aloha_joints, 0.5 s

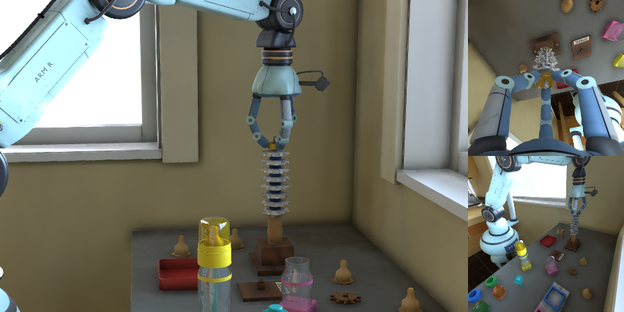R joints -17 26 66 -3 78 162, 534 164 1039, -1 0 -100, -81 -58 0, 24, tips 0 -19 146, 17 10 147, -18 10 146. Torso joints 200. Camera 77 -1182 1261, 26 95 -18, 96 -27 0
[-0.304, 0.450, 1.159, -0.050, 1.364, 2.829, 0.17, 0.000, -0.019, 0.146, 0.017, 0.010, 0.147, -0.018, 0.010, 0.146, 0.200]

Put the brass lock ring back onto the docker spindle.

[-0.305, 0.450, 1.158, -0.051, 1.366, 2.079, 0.26, 0.000, -0.027, 0.146, 0.023, 0.014, 0.147, -0.024, 0.014, 0.147, 0.200]
